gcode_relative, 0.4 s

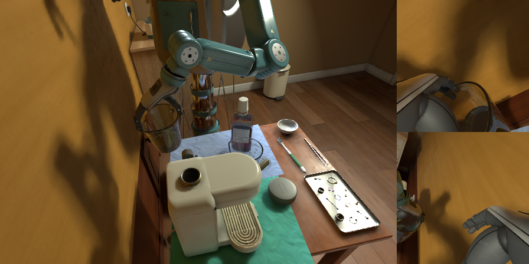R 343 56 569, 0 0 -100, 100 0 0, 96, tips 15 -12 123, 21 106 124, 4 106 125. L 473 202 268, -14 -7 -99, -83 55 8, 96, tips 15 8 123, 22 -115 117, 4 -113 123. Camera 790 607 632, -58 -49 -65, -58 81 -9

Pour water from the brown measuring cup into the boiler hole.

T2 G91 G1 X25.3 Y9.9 Z20.2 A0.2 B3.7 C14.9 S92.3
